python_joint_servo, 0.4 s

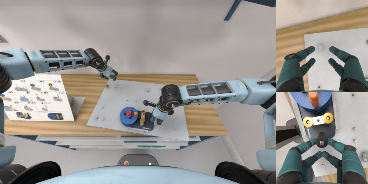R joints 93 46 -108 132 -102 71 -73, 340 -99 93, 6 10 -99, 94 -33 2, 21, tips 19 -19 131, 19 19 131, -19 6 127, -19 -6 126. L joints 110 38 -125 88 -88 48 -55, 616 189 144, 41 -11 -91, -26 -96 0, 35, tips 18 26 131, 19 -26 131, -19 -26 131, -19 26 131. Torso joints 753. Base. Head 0 52. Camera 130 0 587, 62 0 -78, 0 -100 0
right.servo_j([1.628, 0.804, -1.879, 2.312, -1.784, 1.245, -1.271])
right.gripper.move(0.021)
right.move_thumb(0.019, -0.019, 0.131)
right.move_index(0.019, 0.019, 0.131)
right.move_middle(-0.019, 0.006, 0.127)
right.move_ring(-0.019, -0.006, 0.126)
left.servo_j([1.920, 0.665, -2.174, 1.544, -1.539, 0.835, -0.954])
left.gripper.move(0.035)
left.move_thumb(0.018, 0.026, 0.131)
left.move_index(0.019, -0.026, 0.131)
left.move_middle(-0.019, -0.026, 0.131)
left.move_ring(-0.019, 0.026, 0.131)
torso.move(0.753)
base.move(0.000, 0.000, 0.000)
head.move(0.001, 0.899)

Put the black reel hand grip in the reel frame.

right.servo_j([1.616, 0.801, -1.887, 2.308, -1.803, 1.237, -1.267])
right.gripper.move(0.009)
right.move_thumb(0.019, -0.020, 0.131)
right.move_index(0.019, 0.020, 0.131)
right.move_middle(-0.019, 0.007, 0.127)
right.move_ring(-0.019, -0.007, 0.126)
left.move_index(0.019, -0.025, 0.131)
